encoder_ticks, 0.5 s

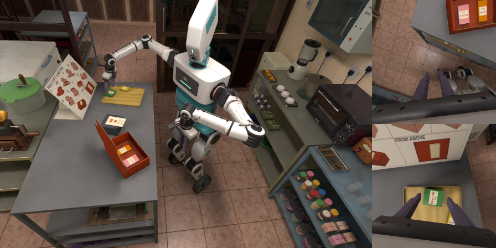R joints 109 89 -122 91 82 -70 55, 395 -598 60, 11 -14 -98, -78 -62 0, 85. L joints 109 64 -99 130 101 -91 64, 341 250 186, 0 0 -100, 0 -100 0, 30. Torso joints 384. Base. Camera 828 751 1073, -49 -50 -71, -78 62 9
3283,3058,656,3079,2976,1247,2679,85,3289,2782,920,3522,3202,1013,2781,30,384,0,0,2048

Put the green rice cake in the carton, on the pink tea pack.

3222,3028,628,3054,2985,1334,2697,85,3289,2782,919,3522,3202,1013,2781,30,384,0,0,2048
